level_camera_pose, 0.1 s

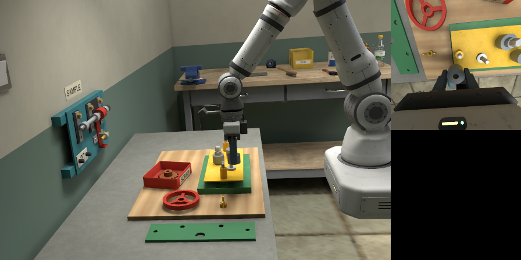R 82 456 1194, 0 100 -1, 10 1 99, 40. Base. Camera 589, -2 29 96, 100 8 0
R521614548500600499510501599040 B500500500

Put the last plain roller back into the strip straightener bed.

R520611562500600500510500599030
